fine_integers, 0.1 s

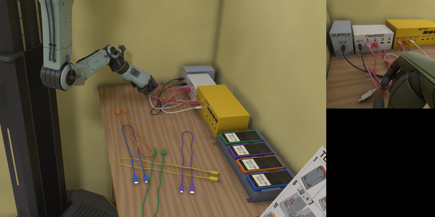R 211 413 36, -1 49 -87, 100 -2 -2, 13, tips 22 34 129, 23 79 130, 8 52 89, -14 49 80. Base. Camera 820 -1055 830, -29 82 -49, 93 36 5
21077,41279,3552,-19561,-19022,-4907,1318,2230,3354,12888,2313,7916,13022,824,5247,8928,-1378,4867,7956,0,0,0

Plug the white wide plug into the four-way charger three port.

21051,41163,3729,-19588,-19022,-4871,1326,2209,3293,12895,2290,7899,13020,824,5251,8943,-1379,4866,7967,2,0,-3
